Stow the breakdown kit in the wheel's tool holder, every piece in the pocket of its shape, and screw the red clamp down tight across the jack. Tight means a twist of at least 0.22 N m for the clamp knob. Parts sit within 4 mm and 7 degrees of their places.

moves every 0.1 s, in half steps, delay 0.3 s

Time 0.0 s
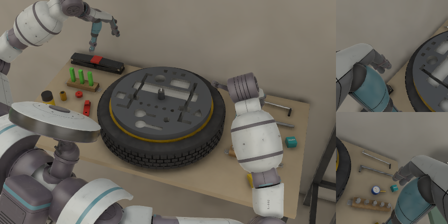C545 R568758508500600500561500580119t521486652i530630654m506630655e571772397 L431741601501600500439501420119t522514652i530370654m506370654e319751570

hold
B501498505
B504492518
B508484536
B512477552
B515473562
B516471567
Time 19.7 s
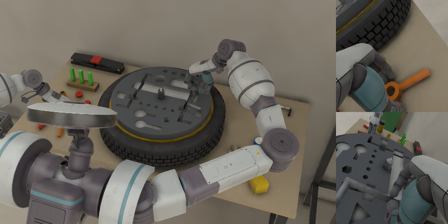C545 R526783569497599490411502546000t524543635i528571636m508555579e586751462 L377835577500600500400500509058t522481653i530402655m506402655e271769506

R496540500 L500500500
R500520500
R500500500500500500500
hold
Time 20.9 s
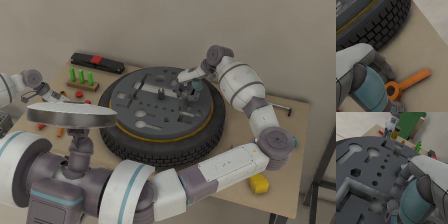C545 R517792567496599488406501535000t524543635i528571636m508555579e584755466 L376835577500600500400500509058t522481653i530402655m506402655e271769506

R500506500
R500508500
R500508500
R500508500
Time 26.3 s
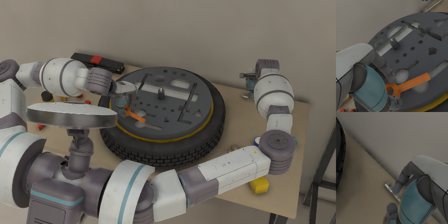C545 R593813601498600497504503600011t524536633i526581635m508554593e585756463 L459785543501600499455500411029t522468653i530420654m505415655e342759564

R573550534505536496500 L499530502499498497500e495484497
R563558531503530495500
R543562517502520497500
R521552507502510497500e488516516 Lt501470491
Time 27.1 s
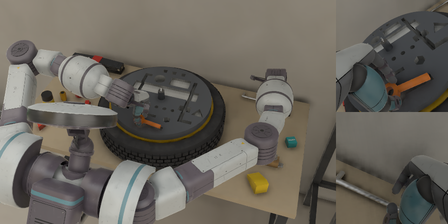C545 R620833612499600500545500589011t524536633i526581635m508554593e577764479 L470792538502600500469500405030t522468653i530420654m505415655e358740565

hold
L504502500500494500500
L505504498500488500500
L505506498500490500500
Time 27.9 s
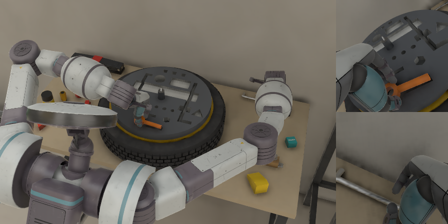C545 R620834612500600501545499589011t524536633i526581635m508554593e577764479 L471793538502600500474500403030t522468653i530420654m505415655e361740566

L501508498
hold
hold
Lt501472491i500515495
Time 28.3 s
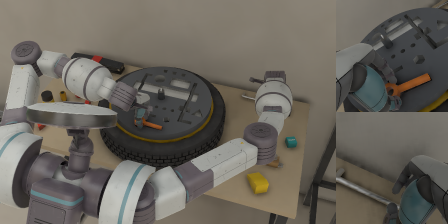C545 R620834612500600501545499589011t524536633i526581635m508554593e577764479 L471795538502600500475500403030t522468653i530420654m505415655e361742566

L500500500t500486497i500507498m501506498
Lt500501500i499500500m500501500
Li499499500m500499500
hold
Lt500499500i500499500m500499500
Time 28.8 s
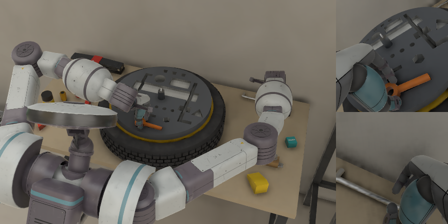C545 R620834612500600501545499589011t524536633i526581635m508554593e577764479 L471795538502600500475500403030t522468653i530420654m505415655e362742566

Lt500501500i500498500m500499500
Lt500505500i500494500m500495500
Lt500508500i500490501m500492500
Lt500508500i501489501m500492500
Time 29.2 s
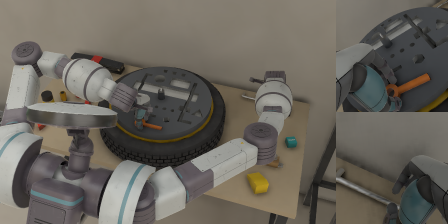C545 R620834612500600501545499589011t524536633i526581635m508554593e577764479 L472795538502600500475500403033t522470653i529419654m505414655e362742566

Lm501496500
hold
hold
hold
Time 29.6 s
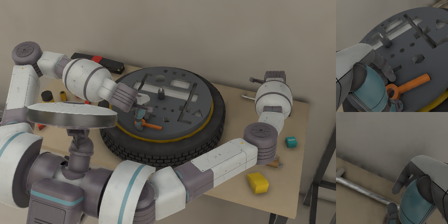C545 R620834612500600501545499589011t524536633i526581635m508554593e577764479 L472795538502600500475500403048t521477653i529409655m505406655e362742566

hold
R497502501 L500486500
R493504501499502502500 L499464502t500499500i500501500m500502500e495462493
R494504499499504502500e500498500 L491444516t500502500i500497500m500498500e477448487
Re501500498 L481436538503500499500t500506500i500494500m500494500e456458484
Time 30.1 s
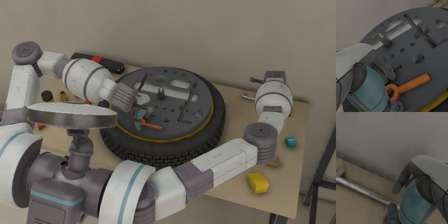C545 R620834612500600501545499589011t524536633i526581635m508554593e577764479 L471795538502600500475500403053t521479653i530406655m506405655e362742566

R498502499 L467456562t500508500i500492500m500492500e434488486
L460484583503500499500t500506500e420510487
L455508596503502499500e417526485
L454514598505502498500e415526484
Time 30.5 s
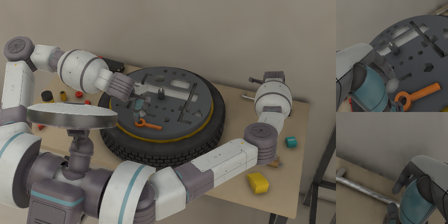C545 R619835612499600500547500588011t524536633i526581635m508554593e577764479 L469784543502600501475502403060t521482653i530402655m506402655e357735564

L452514597506502497500e421528478
L453512595e425528478
L453512595505500498500e434526479
R500500500 L453514595507500499500e443524479
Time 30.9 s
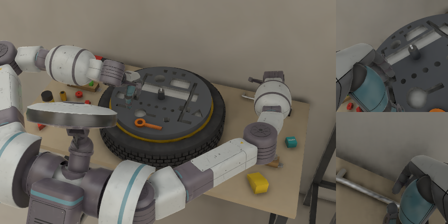C545 R619835612499600500547500588011t524536633i526581635m508554593e577764479 L460785563502600503474504403068t521486653i530398655m506398655e340738561

L453512595505502498500e444522477
L452512597505502498500e448520478
L452514597505500498500e458522481
L455512596506500497500e464520482
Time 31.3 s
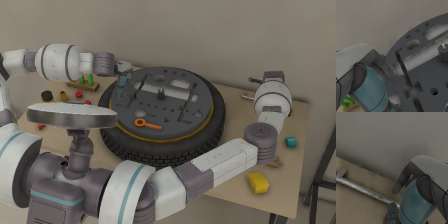C545 R619835612499600500547500588011t524536633i526581635m508554593e577764479 L450787583503600507473507404068t521486653i530398655m506398655e326743556

L456516594506502497500e466522483
L456518594505502498500e471522486
L456522594505500498500e475520488
L455522596508500498500e483516490
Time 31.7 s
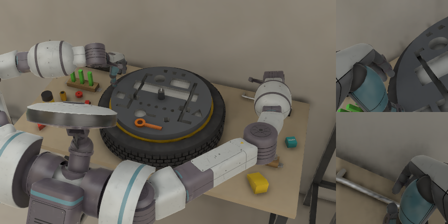C545 R619835612499600500547500588011t524536633i526581635m508554593e577764479 L440790604504599510472510404068t521486653i530398655m506398655e317747552

L454524593e486514492
L456522594505502498500
L456524594505502498500
L455522596506502497500
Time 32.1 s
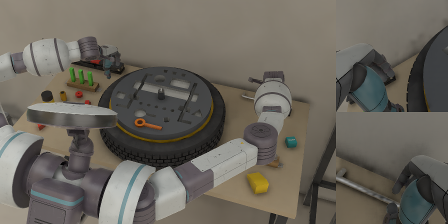C545 R619835612499600500547500588011t524536633i526581635m508554593e577764479 L431794624505599513472514405068t521486653i530398655m506398655e312751550

L456524594506500497500e500510500
L454522593507500499500e505508503
L456522594507500499500e513514510
L456524594505502498500e516518512
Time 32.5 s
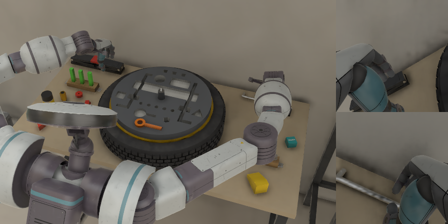C545 R619835612499600500547500588011t524536633i526581635m508554593e577764479 L421799644507599516471517406068t521486653i530398655m506398655e311755549

L457524595505502498500e522516515
L457520595508500498500e523512513
L459530589e530518517
L465542581505502498500e531522515
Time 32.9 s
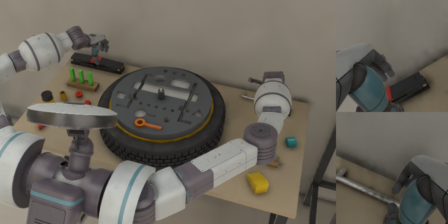C545 R619835612499600500547500588011t524536633i526581635m508554593e577764479 L411804664507598519470520407068t521486653i530398655m506398655e313757551

L475554560505502498500e526526515
L488556533
L500540509
L502516501
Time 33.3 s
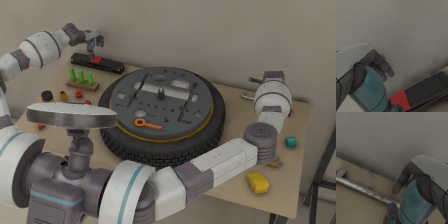C545 R619835612499600500547500588011t524536633i526581635m508554593e577764479 L403811682508597522469524408068t521486653i530398655m506398655e319761554

L501502498
hold
hold
R501502503500498500500i500499500
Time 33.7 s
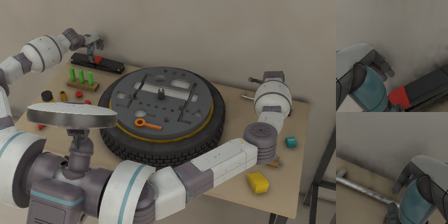C545 R619835612499600500547500588011t524536633i526581635m508554593e577764479 L402817685508597524469525408068t521486653i530398655m506398655e321765555

R502502505501496498500t500503499i500496499m500500499
R499502506t500501500i500498500m501500500
Rt500503499i500498499m500500499
Rt500506498i501495498m500500497
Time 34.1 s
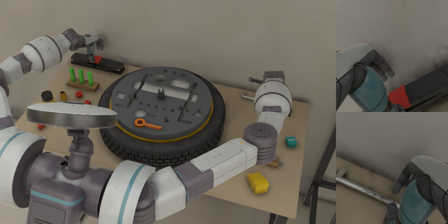C545 R619835612500600500546500589011t524536633i526580635m508554593e577764479 L402817685508597524469525408068t521486653i530398655m506398655e321765555

R503500499t500499500i500499500m499500500
Rt500498501i500502501
R500502500t500497502m500500502 L500504500
R500506500499500502500 L500508500
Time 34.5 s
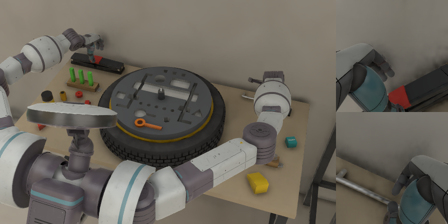C545 R619835613500600501545499589004t524540631i527576634m509554591e576765480 L402817685508597524469525408068t521486653i530398655m506398655e321765555

R500510500 L500512500
R502510501 L500512500
R500510500 L500510500
R501510498 L500510500
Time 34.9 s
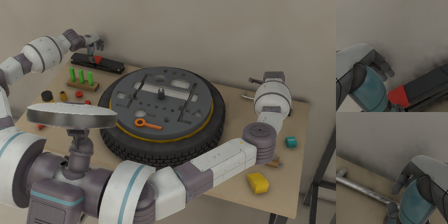C545 R619836613499600500545500589009t524537633i526579635m508554592e576765480 L402818685508597524469525408068t521486653i530398655m506398655e321765555

R501510498 L500512500
R500510500 L500512500
R499510502 L500512500
R500510500 L500512500
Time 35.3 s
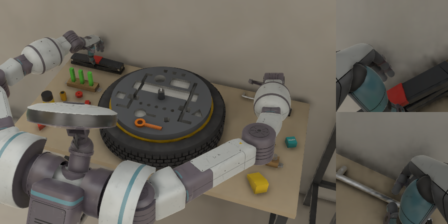C545 R619838613499600500545500589009t524537633i526579635m508554593e576766481 L402821685508597524469525408068t521486653i530398655m506398655e321766555

L500512500
L500510500
R500500500 L500510500
L500510500
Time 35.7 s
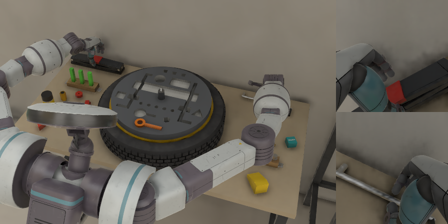C545 R619840613499600500545500589009t524537633i526579635m508554593e576767481 L402823685508597524469525408068t521486653i530398655m506398655e321767555

L500512500
L500512500
L500512500
L500512500
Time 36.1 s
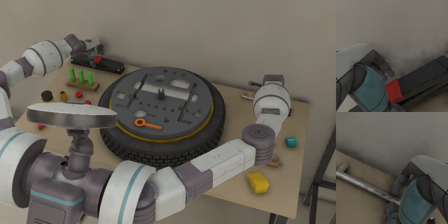C545 R619840613499600500545500589009t524537633i526579635m508554593e576768481 L402825685508597524469525408068t521486653i530398655m506398655e321768555

L501512498e502496501
L501512498
L500510500
L500512500
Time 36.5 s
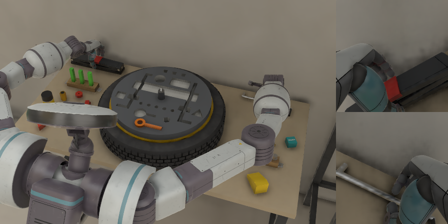C545 R619840613499600500545500589009t524537633i526579635m508554593e576768481 L402828685508597524469525408068t521486653i530398655m506398655e322769555

L500508500
hold
hold
hold
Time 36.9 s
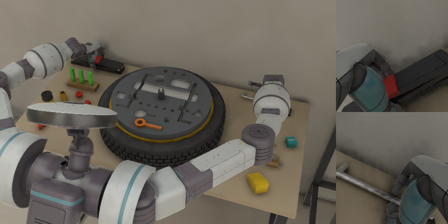C545 R619840613499600500545500589009t524537633i526579635m508554593e575767481 L402830685508597524469525408068t521486653i530398655m506398655e322769555

hold
R500502500
R500504500
Rt500502500
R500502500t500506500i500496500
Rt500506500i500495500
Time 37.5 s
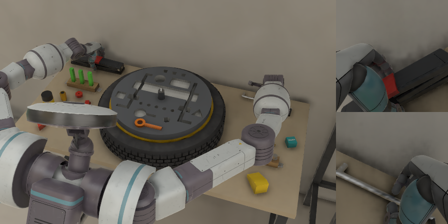C545 R619840613499600500545500589009t524537633i526579635m508554593e575767481 L402830685508597524469525408068t521486653i530398655m506398655e322770555

Ri500495500
Rt500502500i501495500
Rt500502500i501495500
Rt500502500i500501500
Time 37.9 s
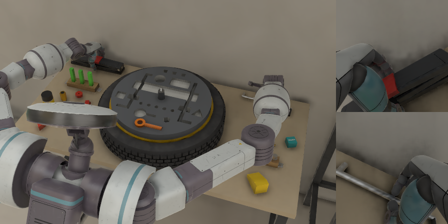C545 R619841613499600500545500589002t524543633i527575635m508554593e575768481 L402830685508597524469525408068t521486653i530398655m506398655e322770555

Rt500499500i500499500
R500502500t500506496i501493496m500500498
Rt501512493i502486493m500499496
R500504500t502517491i503483490
Rm500500496
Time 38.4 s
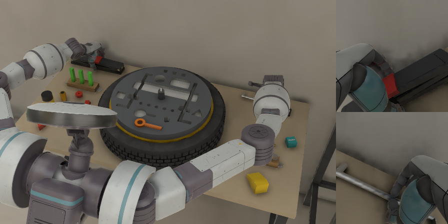C545 R619841613499600500545500589000t524544634i527573636m508554593e575768481 L402830685508597524469525408068t521486653i530398655m506398655e322770555

Rt502517491i503483490m500500496
Ri498483490m500500496
Rm500500496
Rm500500496
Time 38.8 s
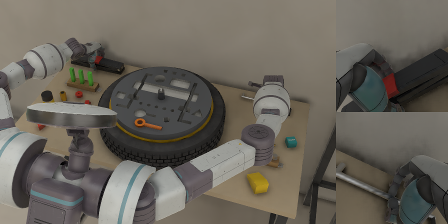C545 R619841613499600500546500589000t526546632i533570635m509554588e575768481 L402830685508597524469525408068t521486653i530398655m506398655e322770555

R500502500
Rm500500497
R500488500
R500466500t504516492i502483489m500501498
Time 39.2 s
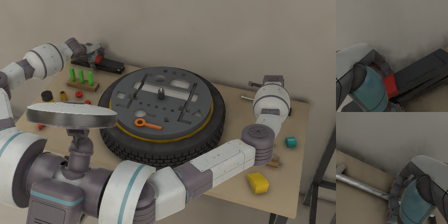C545 R619841613499600500546500589000t524546632i529571636m509554582e575768481 L402830685508597524469525408068t521486653i530398655m506398655e322770555

R497438501
R491416500501502498500m500502498
R472416496500506500500e513452482
R448432494499514502500e514452476 L500500500
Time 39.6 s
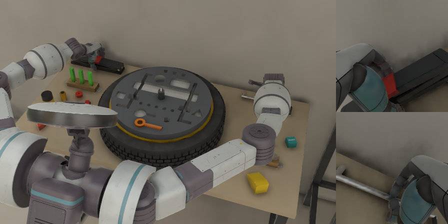C545 R619837613499600500546500589000t523545633i527571636m509554580e576767480 L402831685508597524469525408068t521486653i530398655m506398655e322770555

R430450490497518501500e513458477
R419460489497520501500e510464483
R416460489497522501500e503460490
R416462487497524501500
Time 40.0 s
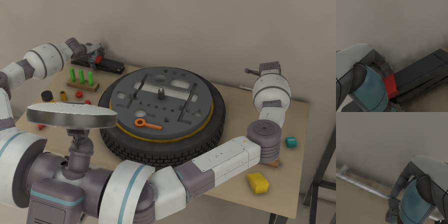C545 R612822612499600500552500586000t524545633i527570636m509556578e579758476 L402830685508597524469525408068t521486653i530398655m506398655e322770555

R415462488497522501500
R417464488496522500500
R416464489496522500500e488468514
R416462489496522500500e484466521
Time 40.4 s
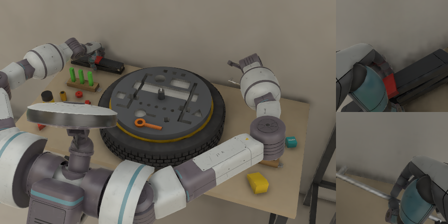C545 R594814609499600500565501576000t524545633i527570636m509556578e580750473 L402830685508597524469525408068t521486653i530398655m506398655e322770555

R415462488497522501500e483468522
R415462488496522502500
R415464488495522502500
R416462489496522500500
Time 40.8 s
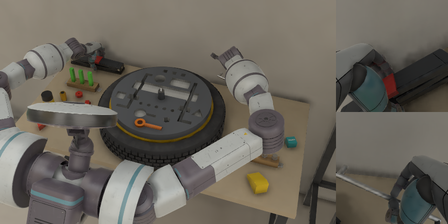C545 R577807606499600498576502565000t524545633i527570636m509556578e578744475 L402830685508597524469525408068t521486653i530398655m506398655e322770555

R415464488496522500500e470474536
R415462488496522500500e467470539
R414462490496522500500e463470541
R414466490496522500500e461472540
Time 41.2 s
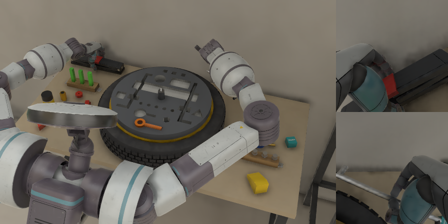C545 R560800604499600497585503552000t524545633i527570636m509556578e574740480 L402830685508597524469525408068t521486653i530398655m506398655e322770555

R412470489496522500500e461478540
R410472488496522500500e456478544
R410474488496522500500e454478545 L500496500500500500500
R411480486496522500500e450482548
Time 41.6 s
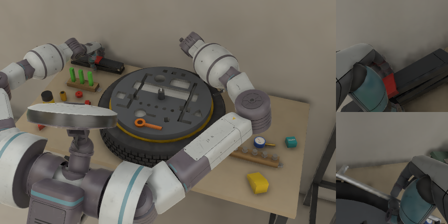C545 R542793601498600496593503537000t524545633i527570636m509556578e568734487 L402831685508597524469525408068t521486653i530398655m506398655e322770555

R410478488496522500500e446468543
R410478488496522500500e440458542
R409474490496522500500e429442540
R408476487495522502500e428446537
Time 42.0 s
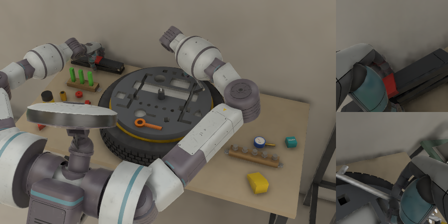C545 R524788598498600495598503522000t524545633i527570636m509556578e559729495 L402831685508597523469525408068t521486653i530398655m506398655e322770555

R410476488496522500500e424442533 L500498500
R411478486496522500500e422448532
R410480488496522500500e424462533
R410484488496522500500e420464531
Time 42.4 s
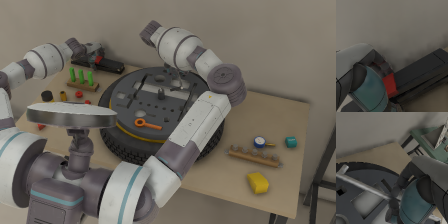C545 R505784595497600493600503506000t524545633i527570636m509556578e546719503 L402831685508597523469525408068t521486653i530398655m506398655e322770555

R410490488497522498500e420472531
R408498487497522498500e427488532
R411504486497522498500e432504535
R411508486496522500500e436510532
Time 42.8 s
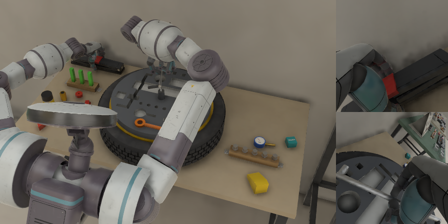C545 R487780593497600491599502489000t524545633i527570636m509556578e531710509 L402830685508597523469525408068t521486653i530398655m506398655e322770555

R422520488496518500500e439512530
R434538490498514499500e443504523
R460552493498510499500e456504517
R481552496e477510512
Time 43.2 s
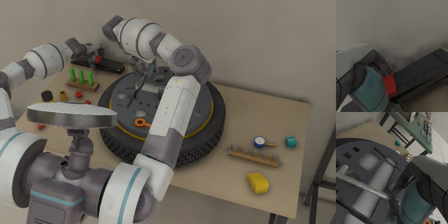C545 R468782590497599489596500474000t524545633i527570636m509556578e516709516 L402831685508597523469525408068t521486653i530398655m506398655e322770555

R498538499e496512507
R502518501
hold
hold
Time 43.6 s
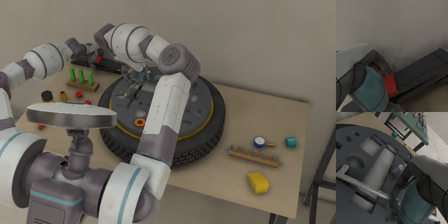C545 R461792588497599488595499468000t524545633i527570636m509556578e507711520 L402831685508597523469525408068t521486653i530398655m506398655e322770555

hold
hold
R500490500
R500482500
